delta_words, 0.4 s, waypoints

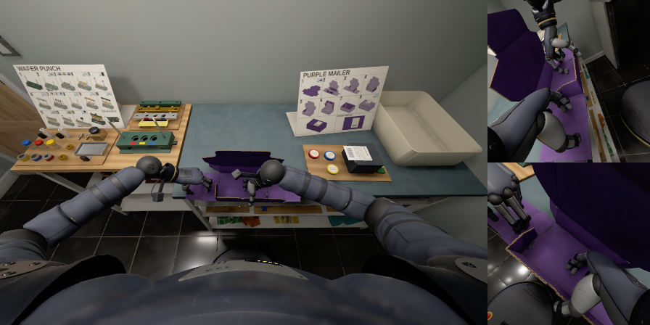R 19 638 256, -16 90 -41, -18 38 91, 63, tips 16 4 124, 23 84 125, 7 80 124, -10 41 65, -22 39 59. L -182 640 276, 6 100 -6, -96 5 -27, 50, tips 15 -14 124, 24 -79 125, 6 -80 125, -10 -41 66, -21 -39 60. Base. Head 0 57. Camera 1548, 0 84 54, 100 0 0

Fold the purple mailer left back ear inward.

R right 2 down 7 near 1 tipnear 1 tipright 1 close 1t499503500i500501500m500501501r500500499l500500500 L left 37 up 1 away 47 tipnear 4 ccw 13 open 1t500500500i500500500m500500500r500500500l500500500 B500500500
